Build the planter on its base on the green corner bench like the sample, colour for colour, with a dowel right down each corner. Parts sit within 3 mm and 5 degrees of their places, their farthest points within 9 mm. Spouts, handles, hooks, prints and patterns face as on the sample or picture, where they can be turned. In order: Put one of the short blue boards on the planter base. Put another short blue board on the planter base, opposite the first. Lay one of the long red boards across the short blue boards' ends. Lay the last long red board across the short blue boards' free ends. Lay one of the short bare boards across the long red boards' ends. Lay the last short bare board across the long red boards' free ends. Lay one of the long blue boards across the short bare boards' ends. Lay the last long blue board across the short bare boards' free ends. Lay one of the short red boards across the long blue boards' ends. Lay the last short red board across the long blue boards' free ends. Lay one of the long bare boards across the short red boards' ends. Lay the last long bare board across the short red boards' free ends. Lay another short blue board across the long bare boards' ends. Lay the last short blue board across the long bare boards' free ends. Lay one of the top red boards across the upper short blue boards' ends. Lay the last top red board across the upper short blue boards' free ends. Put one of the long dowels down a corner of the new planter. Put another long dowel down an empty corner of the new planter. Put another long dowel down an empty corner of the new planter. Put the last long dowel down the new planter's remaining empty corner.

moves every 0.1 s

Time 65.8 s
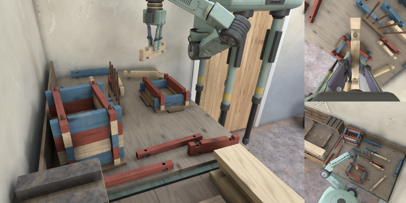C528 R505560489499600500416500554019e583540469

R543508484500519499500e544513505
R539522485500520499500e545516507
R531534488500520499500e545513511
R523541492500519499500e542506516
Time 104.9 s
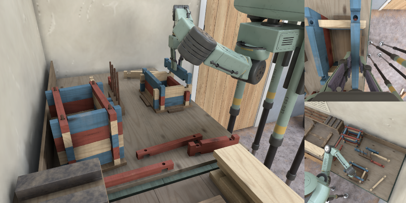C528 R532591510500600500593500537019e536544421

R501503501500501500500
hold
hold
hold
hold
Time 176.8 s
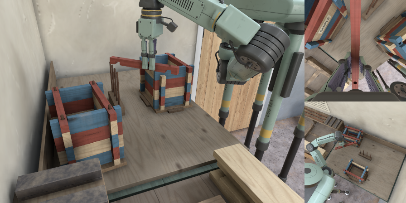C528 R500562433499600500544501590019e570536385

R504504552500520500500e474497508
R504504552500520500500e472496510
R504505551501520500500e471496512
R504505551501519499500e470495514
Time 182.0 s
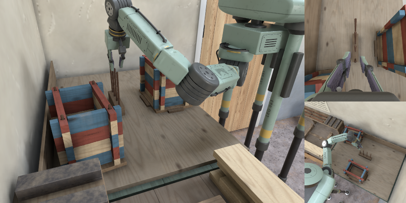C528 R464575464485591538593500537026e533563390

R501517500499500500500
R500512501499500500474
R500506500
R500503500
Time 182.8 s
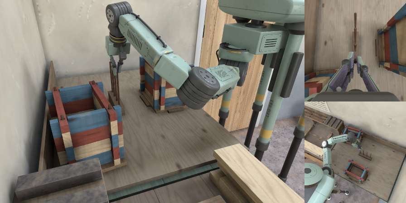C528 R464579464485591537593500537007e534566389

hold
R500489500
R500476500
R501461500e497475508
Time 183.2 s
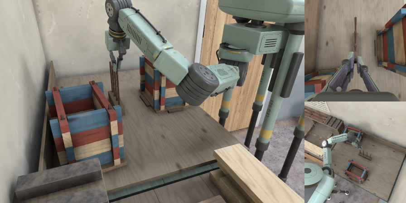C528 R464573464485591537593500537007e533564390

R501452501e496470511
R505447501e496468513
R509446503e499468513
R516449504e503469511
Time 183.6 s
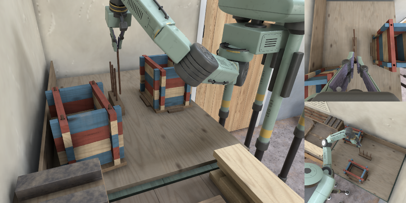C528 R467551465485591537593500537007e532551395

R523450506e506471510
R531456507e510475506
R536462509e513478503
R542469510e515481500
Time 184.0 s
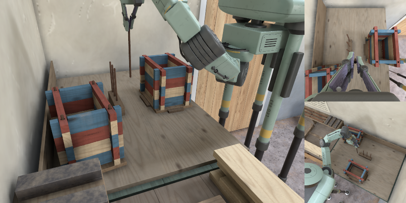C528 R480534468484591537593501537007e536540398

R546474512501500499500e516485498
R549478512e517487497
R549482511e518488497
R545488510e516491496
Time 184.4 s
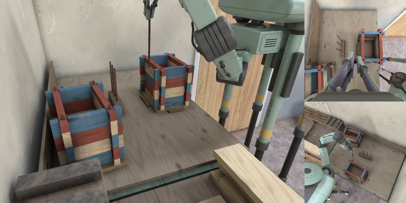C528 R500525473484591538593501537007e543534397

R539494510e513494496
R528501507
R518507504
R508507501
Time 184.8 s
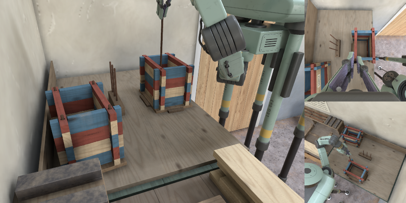C528 R511525476485591538593500537007e548533395

hold
hold
hold
R499501500
R499503500499500500500
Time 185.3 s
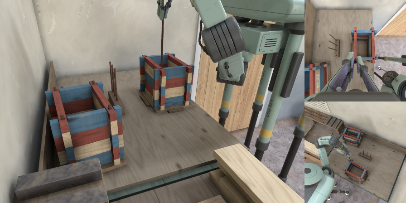C528 R511526476485591538593500537007e548534394

R500507500
R500512500
R500518499
R500524499
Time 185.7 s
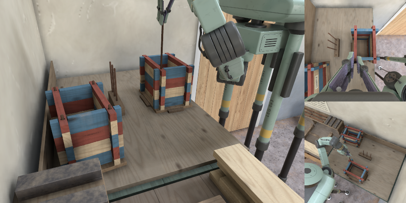C528 R511532475485592537593500537007e548536393

R500532500e503519488
R499540500e504523486
R499547500e503527485
R500551500e502531485
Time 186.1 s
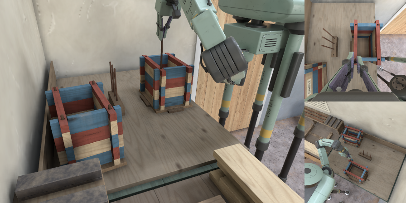C528 R511548476485591537593500537007e549545388

R500552500e503532486
R500551500e504531488
R500547500e504529489
R500542499e504526491
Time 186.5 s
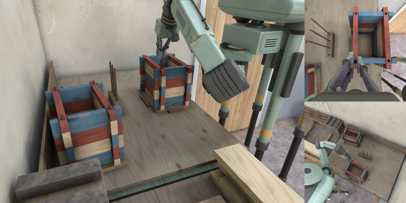C528 R511567476485591537593500537007e550557383

R500532500e503519494
R500525500
R500516500
R500509500
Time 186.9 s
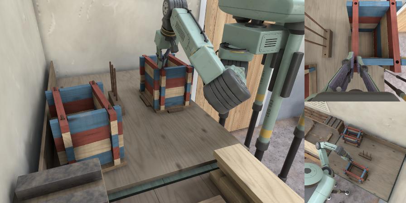C528 R511575476485592537593500537007e551564381

hold
hold
R500501500500500500515
R500499500
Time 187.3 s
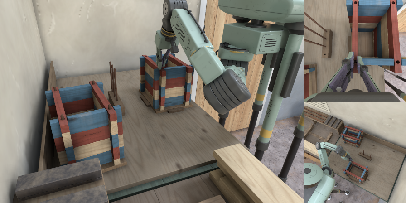C528 R511576476485592537593500537010e551564381

hold
hold
hold
hold
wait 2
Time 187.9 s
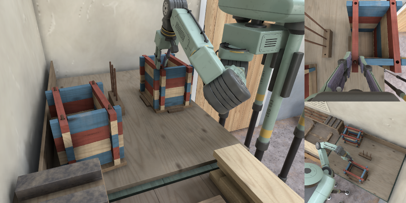C528 R511576476485592537593500537022e551564381

R500489500
R497478501500500500504
R484474506
R468478513e477477517
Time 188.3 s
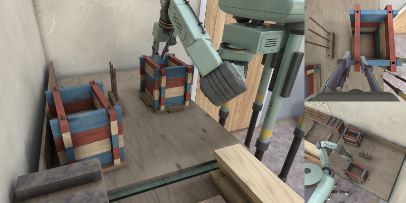C528 R506567477485592537593500537026e549560383

R455485518e471479521
R451491520e469484523
R448495521e468488525
R448497521e469490526
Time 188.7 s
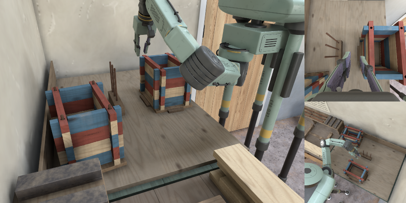C528 R486564485486592537593500537026e536552392

R448498521e470492527
R448499520e470493529
R449501520e472496529
R450503520e473498530
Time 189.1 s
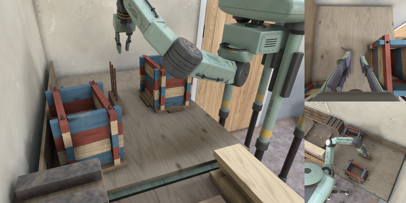C528 R465563493486592537593499537026e523549404

R455506518e476500528
R462509515e481502523
R473511511e488504514
R483512507501500501500e493507506
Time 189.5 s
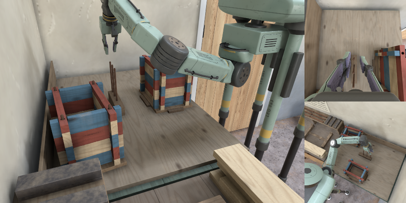C528 R451567499486592537593500537026e514550414

R493508502e497505501
R498504500
hold
hold
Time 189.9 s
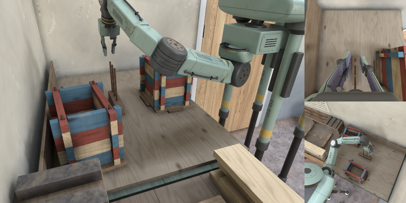C528 R450569499485591538593500537026e514551414

R500507500
R501515499
R500521499
R500521499
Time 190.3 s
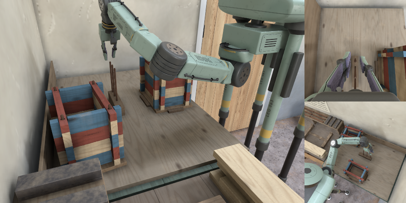C528 R450575499485591538593500537026e514554413

R500517500e501507495
R500511500500500500474
R500506500
R500503500
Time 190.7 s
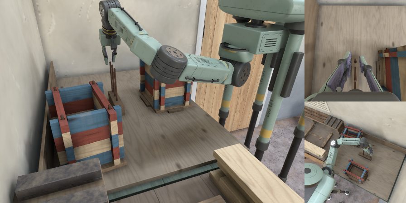C528 R450579499485591538593500537019e514556411

hold
hold
hold
hold
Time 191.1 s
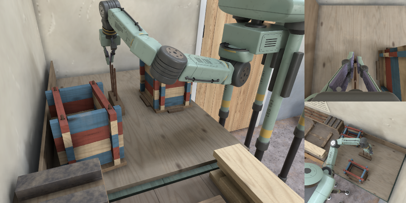C528 R450579499485591538593500537007e514557411

hold
R500489500
R500476500
R501462500500501500500e500479511
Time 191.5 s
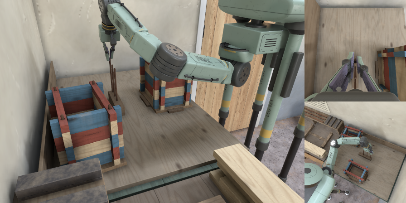C528 R450573499485591538593500537007e514555412

R502453501499504500500e500474516
R505447503499509500500e498474521
R509446505500514500500e496476524
R515449508500517500500e497478524
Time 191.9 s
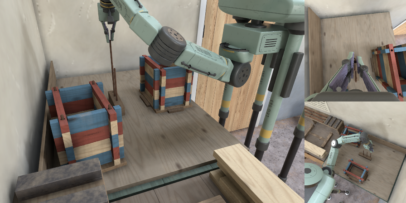C528 R453551500491591540597500522007e513544420

R521452511500518500500e498478525
R528457516500518500500e499479524
R534461519500517500500e500481522
R539468521500517500500e501484519
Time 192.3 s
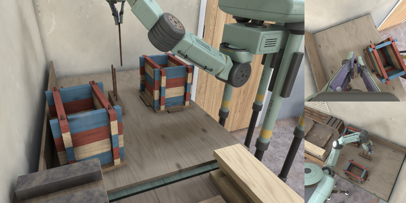C528 R465534507501591541600500497007e512536430

R543473524500516500500e502486516
R544478525500510499500e504488511
R545481525e506487507
R541487522e506490503
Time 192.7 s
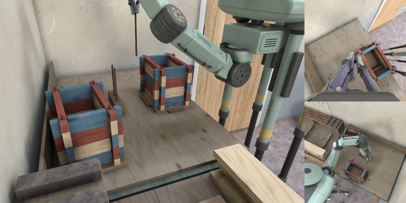C528 R483525517506592540599500485007e514530435

R536493520e505493502
R526501514
R516507509
R506506503
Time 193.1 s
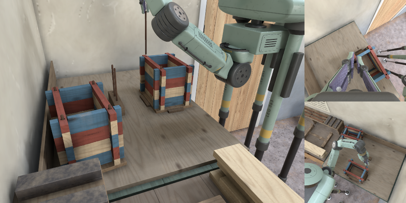C528 R493525522506592540599500485007e515528435

R501503501
hold
hold
R499502499
R499504498501500501500
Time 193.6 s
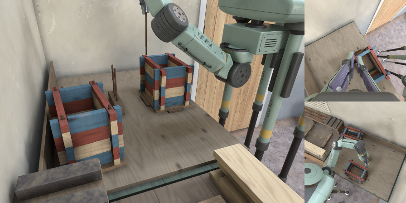C528 R493526522506591540599499485007e515529434

R499507499
R500511499
R500517500
R500523500e497511489
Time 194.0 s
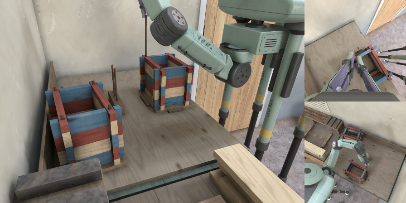C528 R492530522505591541599501486007e514532432

R499533500e496515486
R499541500e495520484
R499548500e494525483
R500551500e494527484
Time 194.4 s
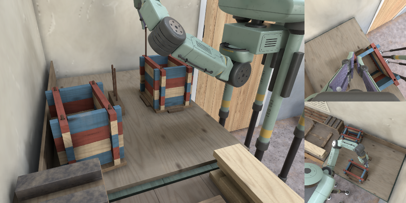C528 R492545522505591541599501485007e512540425

R500552500e495528484
R500552500e496527486
R499548499e497524487
R499542499e497521491
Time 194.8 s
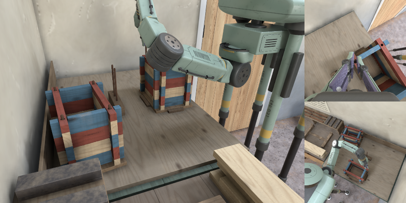C528 R492565522505591541599501485007e511550419

R500533500e498517493
R500526500e499512495
R500516500
R500509500
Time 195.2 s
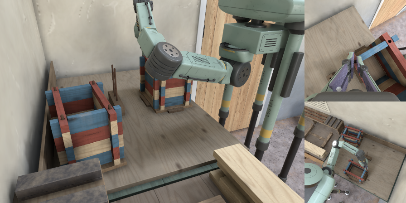C528 R492575522506591541599500485007e510556417

R500504500
hold
hold
R499501500499500500515
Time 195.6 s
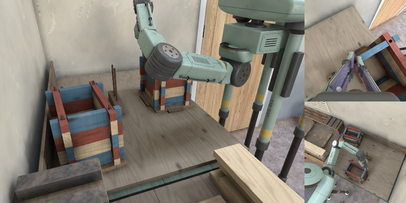C528 R492576522506591541599501485007e510556416

R499499500
hold
hold
hold
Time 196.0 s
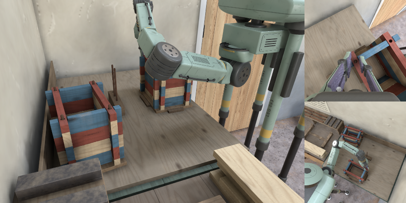C528 R492575522506591540599500485022e510556417

hold
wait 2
R500490500
R499479498500500500504
R489473489
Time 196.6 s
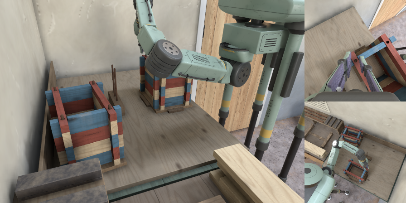C528 R492570521505591540599501485024e510554418

R477476479e504494497
R467484470e505499493
R462491466e504503492
R460495464e503505493
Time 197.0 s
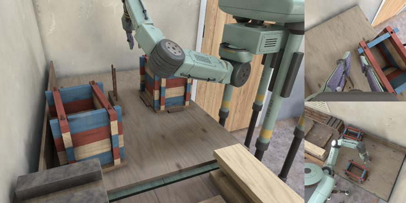C528 R478564509506591541599500485026e512553416

R459498463e502503495
R460500464e501504496
R462502466e500504498
R465506469e499505499
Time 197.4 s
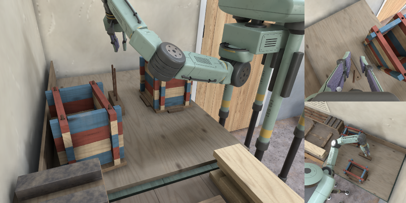C528 R464563496506591541599500485026e512555414

R470509473e499505499
R481512482
R489513490
R496509496
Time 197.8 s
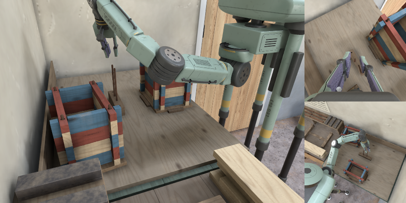C528 R455568487506591541599500485026e512558413

hold
R500500500
hold
R500501501
R500507501
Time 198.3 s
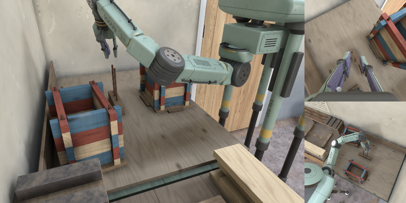C528 R455569487506591540599501485026e512558413

R500515500500500499500
R500520500
R500521500
R500517500e502507495
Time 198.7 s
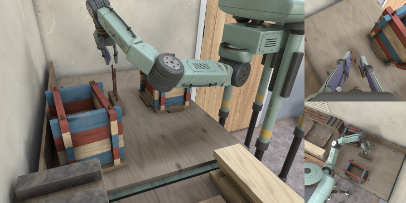C528 R455577488506591540599500485026e512563411

R500512499500500500474
R500506500
hold
R500501500
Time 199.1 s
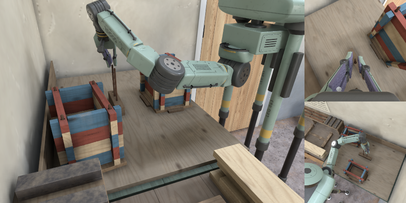C528 R455579488506591541599500485010e513564410

hold
hold
hold
hold
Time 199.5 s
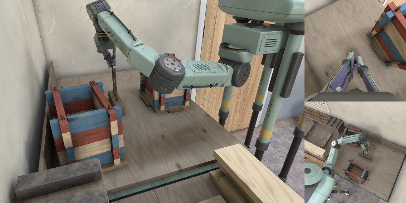C528 R455579487506591541599500485007e513564410

hold
R500488500
R500474500
R500457501
R501448501e499467516
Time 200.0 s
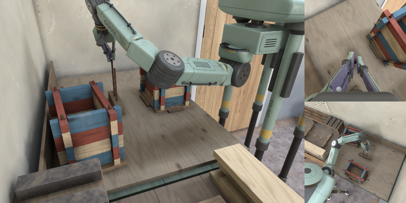C528 R455570487506591541599500485007e512560413

R504443501e501462518
R508443501e502465518
R514443502e505466517
R520445503e508466514
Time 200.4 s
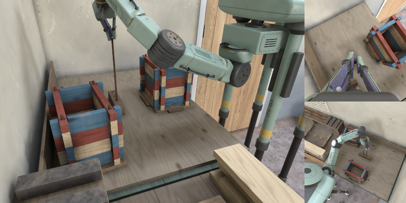C528 R458546488506591540599500485007e513545420

R528451505
R535455507
R542464509
R548471512e515483494
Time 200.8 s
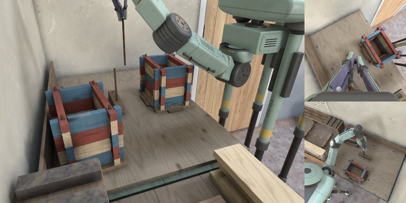C528 R470529490506591540599500485007e517534423

R551482516e515487491
R553490521e513491491
R552497527e509494494
R549502531e504496499
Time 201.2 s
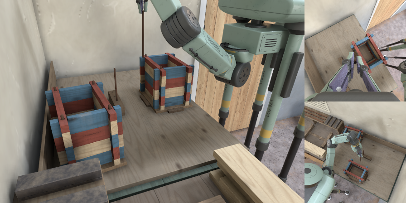C528 R493522499505591540599500486007e523530419

R546505536e492501510
R542505540e487502518
R539505545e482502527
R535505546e480501534
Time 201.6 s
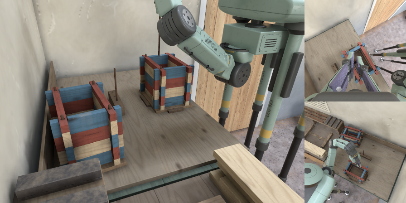C528 R511524515506592540599500486007e519530426

R530505544e482501536
R525504539e489497532
R518502530e491498527
R513501522e490502524
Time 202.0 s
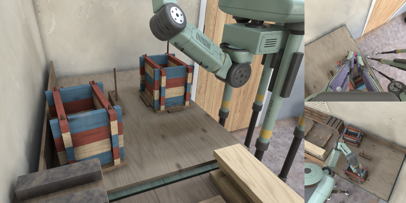C528 R521525531506592540599500485007e513529439

R506502511e493504514
R502501504500500500500e497502506
hold
hold
